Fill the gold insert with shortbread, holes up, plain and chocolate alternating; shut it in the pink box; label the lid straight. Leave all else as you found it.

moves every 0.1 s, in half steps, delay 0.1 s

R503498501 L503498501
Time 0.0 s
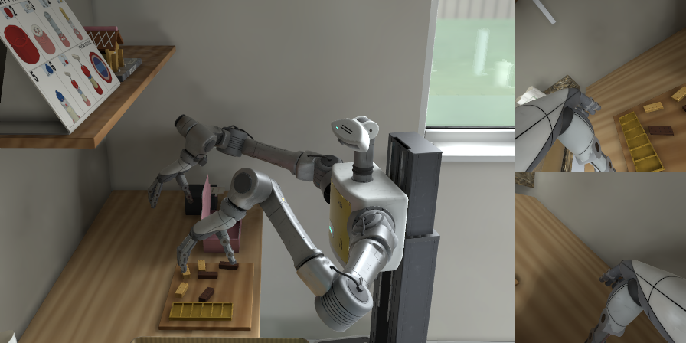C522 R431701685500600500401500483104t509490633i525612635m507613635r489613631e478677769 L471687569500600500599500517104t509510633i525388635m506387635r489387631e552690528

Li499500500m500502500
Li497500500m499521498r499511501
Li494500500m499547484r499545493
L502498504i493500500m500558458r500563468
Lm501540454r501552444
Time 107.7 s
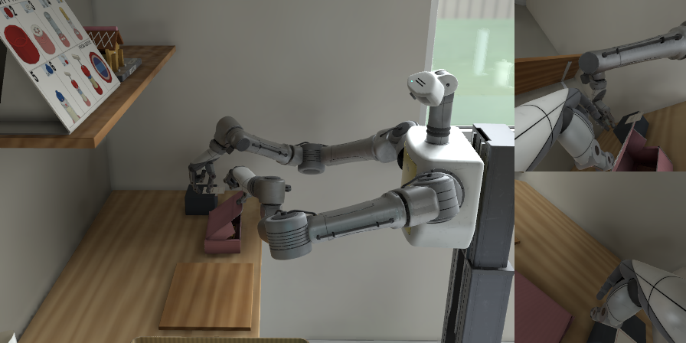C522 R453704715506600498402506484007t516534635i516568635m507547580r489543571e552687749 L483691688459574553545567441046t512492634i516406635m507453580r490456571e522664559

R484526439493436490500
R485526441492438492500
R489520450495448494500
R493512464498462495500
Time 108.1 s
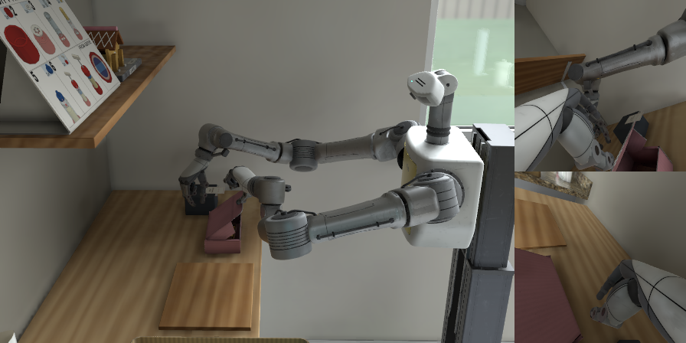C522 R449710703515599499420511440007t516534635i516568635m507547580r489543571e544681741 L483691688460574553545567441046t512492634i516406635m507453580r490456571e522664559

R498506481498480496500
hold
hold
hold
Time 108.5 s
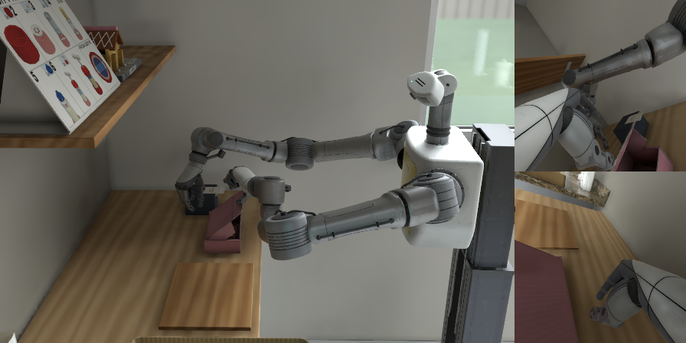C522 R449711700518598500429513430007t516534635i516568635m507547580r489543571e540677734 L483691688460574553545567441046t512492634i516406635m507453580r490456571e522664559

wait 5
R504496498
hold
R504498498
R504498498
hold
R504498494 L504500498
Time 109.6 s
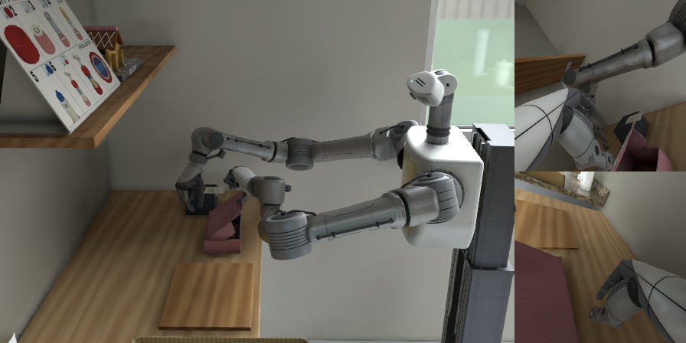C522 R449711700518598500429513431007t516534635i516568635m507547580r489543571e540677734 L483691688460574553545567441046t512492634i516406635m507453580r490456571e522664559

R505508467 L513516494500502500500
R508518439 L523534492500504500500
R511524416 L527544492e509544496
R513528411 L527548497e509544500
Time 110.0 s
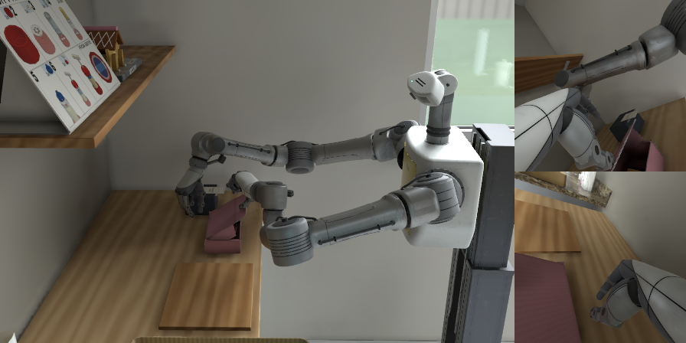C522 R449714691518598500429512431007t516534635i516568635m507547580r489543571e540679732 L486697688460574554544567440045t512491634i516406635m507453580r490456571e523668558

R523526433 L524548500t499502500e510544502
R529520461 L520544500e510542502
R525512482 L513536501t499503501
R515504494 L510528502
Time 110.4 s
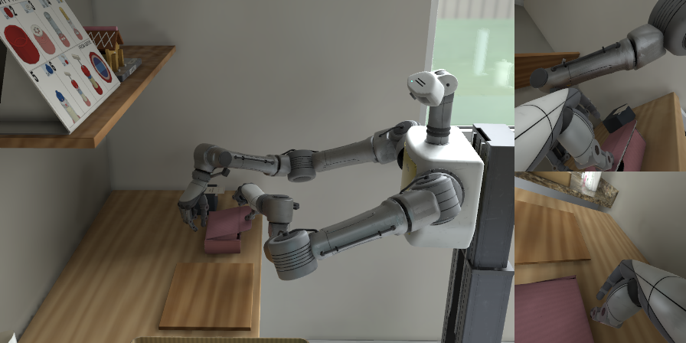C522 R454719678517598500429513431007t516534635i516568635m507547580r489543571e541686728 L490707687460574554544567440045t512491634i516406635m507453580r490456571e525676558

R506498499 L506526499
L504530498
L500526500t500502499
L497520499
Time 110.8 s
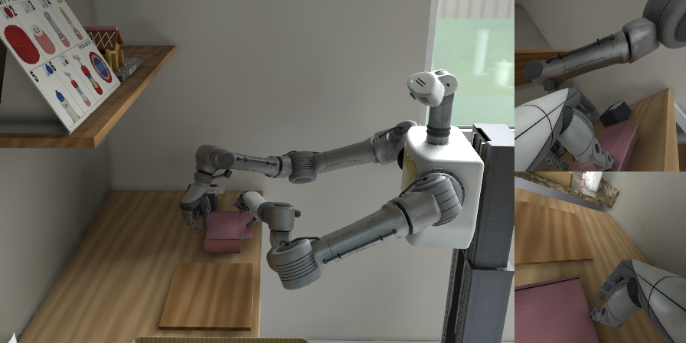C522 R455720678517598500429513431007t516534635i516568635m507547580r489543571e541687729 L491713687461574554544567440046t512492635i516406635m507453580r490456571e527683558

L497520499t500502499
L496520502e506518504
L502520504e505518506
L508520503t499505500
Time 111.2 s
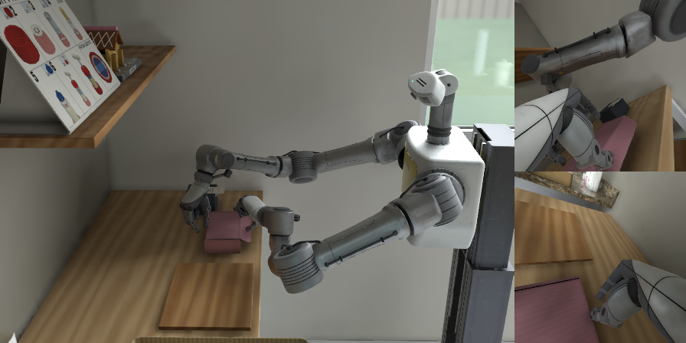C522 R455720678518598500429513431007t516534635i516568635m507547580r489543571e541687728 L490716687461575554544567440043t512489634i516406635m507453580r490456571e528686558

L508524499503498503500t499506500
L505524498506496504500t499507500
L498508496506498504500
L495486498504500505500
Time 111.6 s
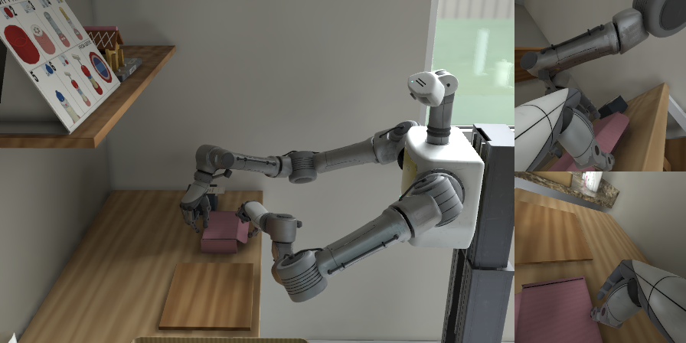C522 R455720678518598500429512431007t516534635i516568635m507547580r489543571e541687729 L492721687459573555544568442048t511494634i516406635m507453580r490456571e530692558

L493474499504500505500t500498500
L491470500t500497500
Rt500500499 L488470499500500500500t500497500
L483472501496500495500t500498500e478452505
